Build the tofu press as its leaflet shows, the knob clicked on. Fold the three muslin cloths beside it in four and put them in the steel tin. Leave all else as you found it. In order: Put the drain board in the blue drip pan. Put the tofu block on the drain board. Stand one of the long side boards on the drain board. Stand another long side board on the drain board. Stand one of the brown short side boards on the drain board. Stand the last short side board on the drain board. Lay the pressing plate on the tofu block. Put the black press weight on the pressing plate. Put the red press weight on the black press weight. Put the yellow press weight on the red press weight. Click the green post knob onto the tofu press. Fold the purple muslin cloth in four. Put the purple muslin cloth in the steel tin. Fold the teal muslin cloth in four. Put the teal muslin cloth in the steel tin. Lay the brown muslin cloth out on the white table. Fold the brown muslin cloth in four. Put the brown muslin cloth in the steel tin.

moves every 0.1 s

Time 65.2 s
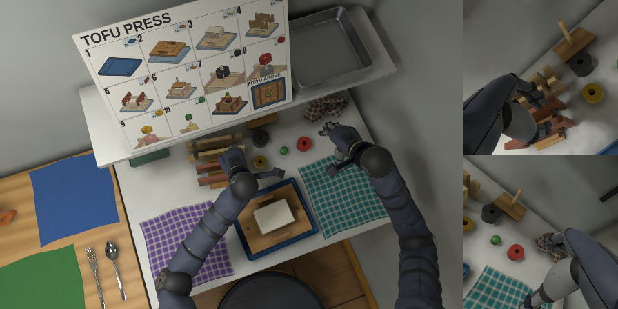C573 R576751329500600500466500594096t515488623i521606624m504606625r487607622l472604602e631750262 L507768320500600499525499403025t515473625i523433626m506433625r490460566l479461559e466743234

L485501519
L484501519
L485501519500501500500
L486500519
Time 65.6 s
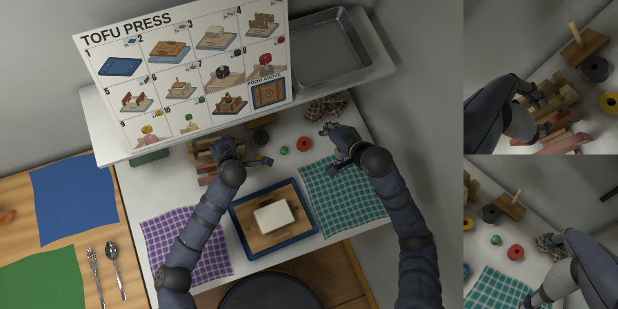C573 R576751329500600500466500594096t515488623i521606624m504606625r487607622l472604602e631750262 L500768329500600499523499403026t515474624i523433626m506433625r490460566l479461559e466739236

L486500519
L485500519501501500500
L484501519
L485501518500501500500
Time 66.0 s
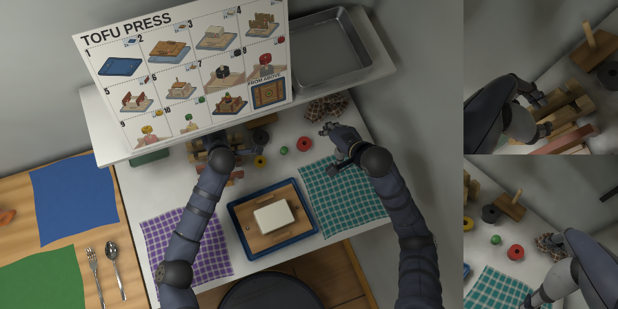C573 R576751329500600500466500594096t515488623i521606624m504606625r487607622l472604602e631750262 L493769337500600500522500402026t515474624i523433626m506433625r490460566l479461559e467735239

L486501517500501500500
L488501516
L489501513501501501500
L493502510
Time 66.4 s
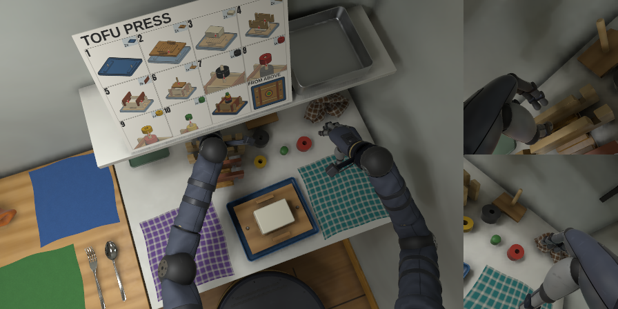C573 R576751330500600500466500594096t515488623i521606624m504606625r487607622l472604602e631750262 L489769343500600499521500402026t515474624i523433626m506433625r490460566l479461559e470730243

L496505506
L498506503
L499505501
L499504500
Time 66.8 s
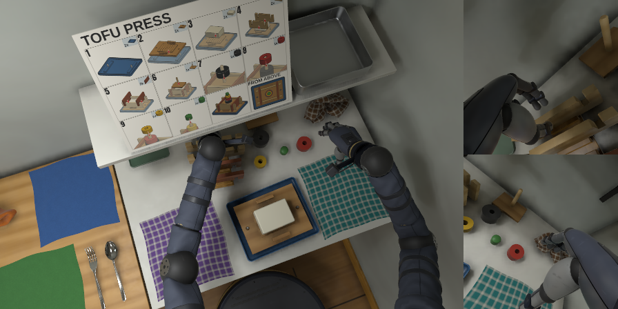C573 R576751329500600500466500594096t515488623i521606624m504606625r487607622l472604602e631750262 L488771345500600500520500402026t515474624i523433626m506433625r490460566l479461559e471730243

L500502500
hold
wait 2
L500502500
L500504500
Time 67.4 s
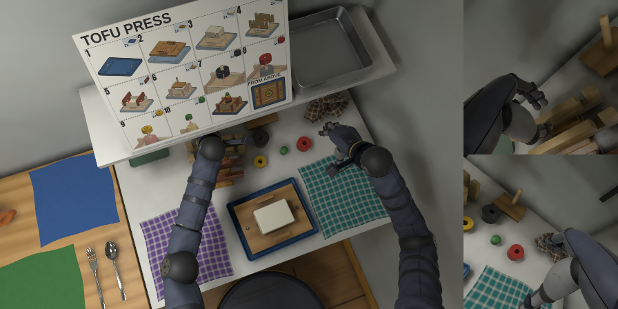C573 R576751329500600500466500594096t515488623i521606624m504606625r487607622l472604602e631750262 L488772345500600500520500402026t515474624i523433626m506433625r490460566l479461559e471730243

L500507500
L500508500
L500508499
L500507499
